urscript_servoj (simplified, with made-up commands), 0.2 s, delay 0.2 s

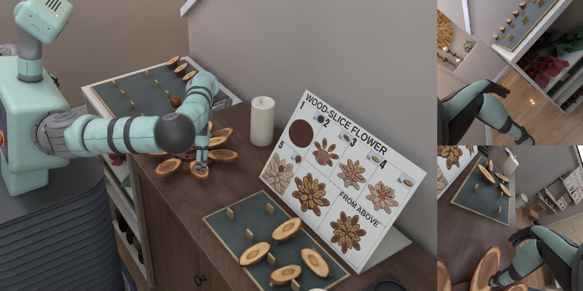R joints 106 80 -90 114 -127 137 -56, 432 -311 924, 1 17 -99, -55 -82 -14, 70, tips 13 -2 105, 18 81 105, 4 80 105. L joints -53 31 54 134 101 -68 -4, 178 491 809, 0 0 -100, -100 0 0, 81, tips 13 10 103, 18 -89 104, 3 -90 105. Torso joints 162. Base. Camera -80 -1259 1816, 40 67 -62, 85 -52 -1
right: servoj([1.8438, 1.3999, -1.5643, 1.9830, -2.2146, 2.3911, -0.9736])
right: rq_move(32)
right: set_thumb([0.013, -0.002, 0.105])
right: set_index([0.018, 0.081, 0.105])
right: set_middle([0.004, 0.080, 0.105])
left: servoj([-0.9166, 0.5399, 0.9394, 2.3402, 1.7631, -1.1924, -0.0772])
left: rq_move(0)
left: set_thumb([0.013, 0.010, 0.103])
left: set_index([0.018, -0.089, 0.104])
left: set_middle([0.003, -0.090, 0.105])
set_torso([0.162])
set_base([0.000, 0.000, 0.0000])

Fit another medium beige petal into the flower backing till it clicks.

right: servoj([1.9118, 1.6586, -1.7353, 2.0875, -2.4587, 2.3105, -1.2628])
right: set_middle([0.003, 0.081, 0.106])
left: servoj([-0.9161, 0.5407, 0.9386, 2.3404, 1.7611, -1.1926, -0.0753])
set_base([0.000, 0.000, -0.0001])
